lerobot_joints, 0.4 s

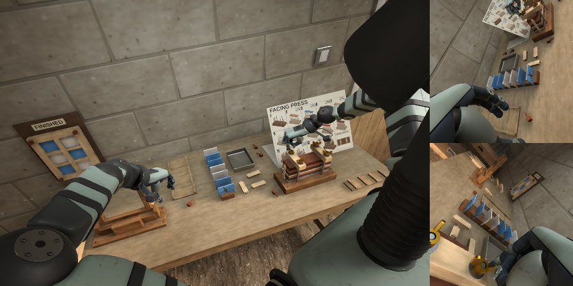R joints 135 40 -15 92 -39 -28 -73, 515 -330 164, 13 16 -98, 59 78 21, 0, tips 18 37 68, 14 40 105, 5 37 62, -8 34 55. L joints 150 39 20 103 12 -33 -74, 511 211 273, 0 0 -100, -54 84 0, 41, tips 13 -12 105, 20 -66 105, 5 -66 105, -8 -34 55. Torso joints 749. Base. Camera 31 253 779, 71 -35 -61, -52 -85 -12
{"right_j1.pos": 135.3, "right_j2.pos": 40.3, "right_j3.pos": -14.9, "right_j4.pos": 92.1, "right_j5.pos": -39.3, "right_j6.pos": -28.2, "right_j7.pos": -72.8, "right_grip.pos": 0, "right_thumb_x.pos": 17.9, "right_thumb_y.pos": 36.8, "right_thumb_z.pos": 67.6, "right_index_x.pos": 14.4, "right_index_y.pos": 40.3, "right_index_z.pos": 104.6, "right_middle_x.pos": 4.9, "right_middle_y.pos": 36.9, "right_middle_z.pos": 62.3, "right_ring_x.pos": -8.5, "right_ring_y.pos": 33.6, "right_ring_z.pos": 55.4, "left_j1.pos": 149.5, "left_j2.pos": 39.1, "left_j3.pos": 20.4, "left_j4.pos": 103.3, "left_j5.pos": 12.2, "left_j6.pos": -33.5, "left_j7.pos": -73.7, "left_grip.pos": 51, "left_thumb_x.pos": 12.7, "left_thumb_y.pos": -12.4, "left_thumb_z.pos": 104.6, "left_index_x.pos": 20.1, "left_index_y.pos": -66.2, "left_index_z.pos": 105.3, "left_middle_x.pos": 5.0, "left_middle_y.pos": -66.3, "left_middle_z.pos": 105.5, "left_ring_x.pos": -8.2, "left_ring_y.pos": -33.5, "left_ring_z.pos": 55.3, "t1.pos": 748.6, "forward.pos": 0.0, "left.pos": 0.0, "turn_left.pos": 0.0}

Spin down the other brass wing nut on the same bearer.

{"right_j1.pos": 139.2, "right_j2.pos": 42.0, "right_j3.pos": -20.5, "right_j4.pos": 95.5, "right_j5.pos": -40.6, "right_j6.pos": -29.0, "right_j7.pos": -75.9, "right_grip.pos": 0, "right_thumb_x.pos": 18.4, "right_thumb_y.pos": 38.1, "right_thumb_z.pos": 68.3, "right_index_x.pos": 14.1, "right_index_y.pos": 41.7, "right_index_z.pos": 105.3, "right_middle_x.pos": 4.9, "right_middle_y.pos": 36.9, "right_middle_z.pos": 62.2, "right_ring_x.pos": -8.5, "right_ring_y.pos": 33.6, "right_ring_z.pos": 55.3, "left_j1.pos": 149.8, "left_j2.pos": 39.2, "left_j3.pos": 20.3, "left_j4.pos": 103.5, "left_j5.pos": 12.3, "left_j6.pos": -33.4, "left_j7.pos": -73.8, "left_grip.pos": 51, "left_thumb_x.pos": 12.9, "left_thumb_y.pos": -12.5, "left_thumb_z.pos": 104.7, "left_index_x.pos": 19.8, "left_index_y.pos": -66.5, "left_index_z.pos": 105.3, "left_middle_x.pos": 5.0, "left_middle_y.pos": -66.7, "left_middle_z.pos": 105.4, "left_ring_x.pos": -8.2, "left_ring_y.pos": -33.6, "left_ring_z.pos": 54.9, "t1.pos": 748.6, "forward.pos": 0.1, "left.pos": -0.1, "turn_left.pos": 0.0}
